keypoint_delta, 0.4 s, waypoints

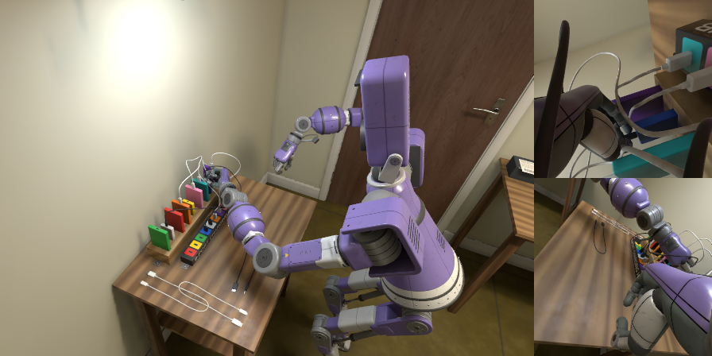R 145 929 1093, -2 100 -3, -67 -4 -74, 10, tips 17 30 106, 17 65 108, 7 44 74, -10 40 66. L -170 910 1004, -88 27 40, -38 10 -92, 6, tips 15 -37 123, 24 -59 126, 6 -58 125, -10 -41 63. Base. Camera 1049, 5 66 75, 100 -8 0

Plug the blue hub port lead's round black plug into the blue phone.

R500500500497500497503501504t500500500i500500500m500500500r500500500 L514495492495502486506499512t501509501i500497499m500493500r500501504 B500500500
